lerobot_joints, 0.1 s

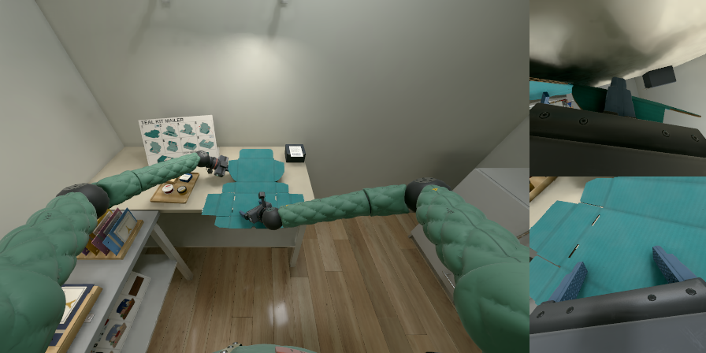R joints 66 31 -108 110 -4 -48 88, 708 67 817, 68 48 -55, 57 -82 0, 102. L joints 63 36 -83 64 136 -49 64, 945 161 847, 12 -84 -54, 89 -14 42, 0. Torso joints 777. Base. Head 0 42. Camera 147 1 1542, 74 0 -68, 0 -100 0
{"right_j1.pos": 66.5, "right_j2.pos": 31.5, "right_j3.pos": -108.2, "right_j4.pos": 110.0, "right_j5.pos": -4.0, "right_j6.pos": -48.3, "right_j7.pos": 87.7, "right_grip.pos": 93, "left_j1.pos": 63.2, "left_j2.pos": 36.4, "left_j3.pos": -83.0, "left_j4.pos": 64.4, "left_j5.pos": 136.1, "left_j6.pos": -49.3, "left_j7.pos": 63.9, "left_grip.pos": 0, "t1.pos": 777.1, "forward.pos": 0.0, "left.pos": 0.0, "turn_left.pos": 0.0, "pan.pos": 0.0, "tilt.pos": 42.1}

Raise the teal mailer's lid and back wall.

{"right_j1.pos": 66.3, "right_j2.pos": 31.4, "right_j3.pos": -108.5, "right_j4.pos": 109.1, "right_j5.pos": -2.0, "right_j6.pos": -46.7, "right_j7.pos": 88.1, "right_grip.pos": 93, "left_j1.pos": 63.2, "left_j2.pos": 38.9, "left_j3.pos": -81.0, "left_j4.pos": 69.2, "left_j5.pos": 136.6, "left_j6.pos": -49.7, "left_j7.pos": 64.3, "left_grip.pos": 0, "t1.pos": 776.0, "forward.pos": 0.0, "left.pos": 0.0, "turn_left.pos": 0.0, "pan.pos": 0.1, "tilt.pos": 42.1}
